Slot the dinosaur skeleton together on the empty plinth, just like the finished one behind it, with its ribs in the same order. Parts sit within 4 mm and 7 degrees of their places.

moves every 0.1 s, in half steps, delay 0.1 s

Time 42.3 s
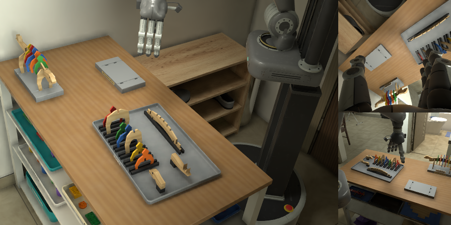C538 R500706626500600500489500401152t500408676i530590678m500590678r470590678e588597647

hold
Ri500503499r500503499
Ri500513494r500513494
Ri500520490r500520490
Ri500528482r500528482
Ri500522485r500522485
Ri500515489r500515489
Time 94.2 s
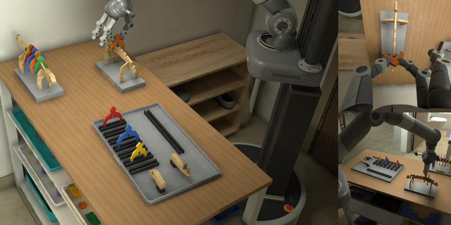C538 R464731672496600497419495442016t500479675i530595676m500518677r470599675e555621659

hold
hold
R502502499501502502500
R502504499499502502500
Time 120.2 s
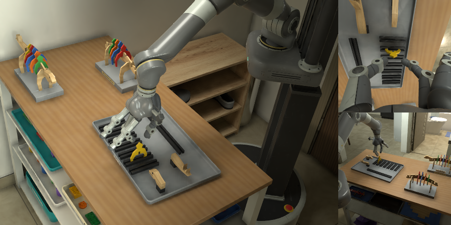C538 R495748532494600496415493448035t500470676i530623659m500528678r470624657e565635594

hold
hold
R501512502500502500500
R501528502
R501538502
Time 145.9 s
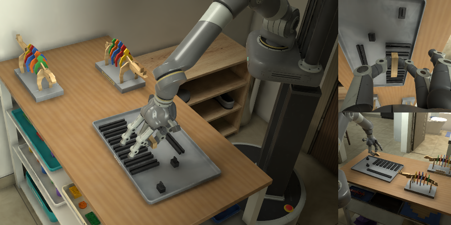C538 R504747530488599505415492447011t500481675i530595676m500515678r470595676e573631589

R463478614
R463478612
R463480612502500501500
R463480612
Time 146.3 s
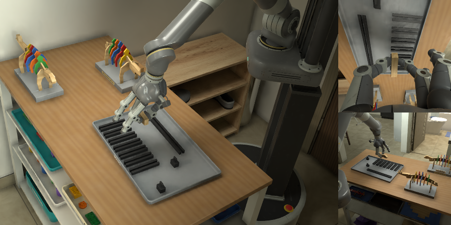C538 R496743555488599505416492446011t500481675i530595676m500515678r470595676e571621602

R463480612502498499500
R463480612
R463480612
R463478612
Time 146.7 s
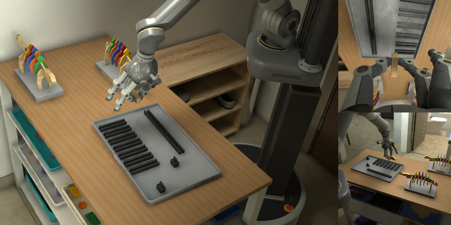C538 R488739580487599506417493445011t500481675i530595676m500515678r470595676e569615615

R463478614
R463480612502498499500
R463480612
R463480612
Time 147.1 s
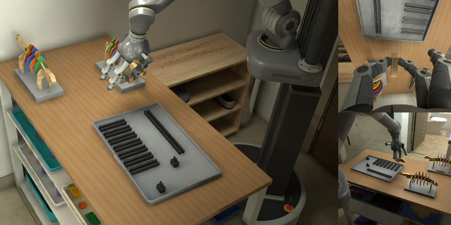C538 R480734605487599506417493444011t500481675i530595676m500515678r470595676e567612627

R463478612502500501500
R463480612
R463480612
R463480612500498500500
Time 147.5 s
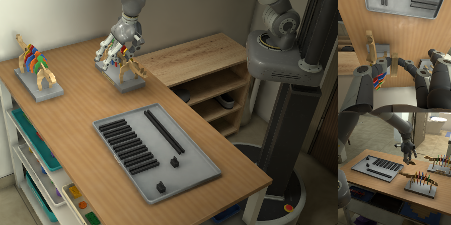C538 R471729630487599507417493444011t500481675i530595676m500515678r470595676e565612637

R463480612
R463484612
R463490612502498501500
R463498614
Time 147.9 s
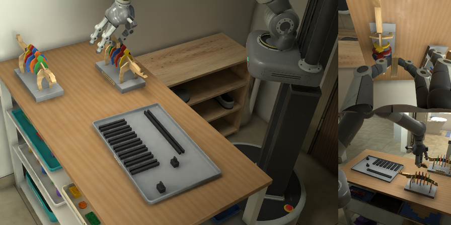C538 R463725654487599507418493443011t500481675i530595676m500515678r470595676e561614648

R463508614
R464520607501500502500
R468530595
R476540572
